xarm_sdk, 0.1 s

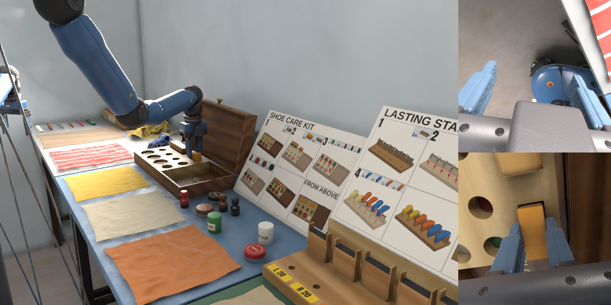R 577 -374 72, 0 0 -100, 69 -72 0, 30. L 518 340 138, 0 0 -100, 0 -100 0, 94. Base. Camera -808 -805 548, 93 20 -31, 21 -98 0
right.set_servo_cartesian([576.6, -374.1, 71.9, -179.9, -0.1, 43.8])
right.set_gripper_position(268)
left.set_servo_cartesian([518.0, 340.0, 138.4, 179.9, 0.0, 0.0])
left.set_gripper_position(850)
base.move(0.0, 0.0, 0.0)

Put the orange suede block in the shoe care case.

right.set_servo_cartesian([576.2, -375.0, 73.3, -179.8, 0.0, 43.7])
right.set_gripper_position(239)
left.set_servo_cartesian([518.5, 339.2, 138.4, 180.0, 0.0, 0.0])
base.move(-0.2, -0.1, 0.0)
